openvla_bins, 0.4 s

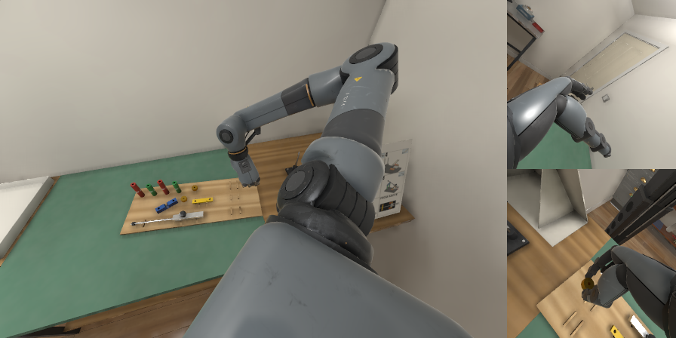R -14 42 647, -5 37 93, 44 84 -31, 11, tips 16 26 123, 25 61 125, 6 45 64, -14 43 56. L -517 138 47, -25 -70 66, 96 -26 9, 96, tips 17 13 122, 29 -106 123, 6 -107 125, -18 -107 121. Base. Head -57 48. Camera 1476, 0 -67 -74

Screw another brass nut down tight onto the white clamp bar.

188 97 133 135 117 75 0 128 128 128 128 128 128 128 128 128 128 128 128 128 128 128 128 128 128 255 128 128 128 128 128 128 128 128 128 128 128 128 128 128 128 128 128
